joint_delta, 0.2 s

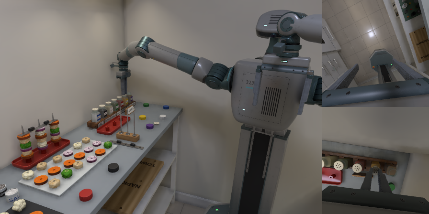R joints 142 65 82 55 -132 -71 -41, 48 -950 122, -1 -1 -100, -96 -28 1, 20. L joints 115 29 -71 129 -53 98 -73, 349 96 329, 0 0 -100, 0 -100 0, 128. Torso joints 710. Base. Camera 1161 208 563, -76 -56 -32, -60 80 2

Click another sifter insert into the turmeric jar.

R498520520484491506509500 L501494498496499500502500 B500500500
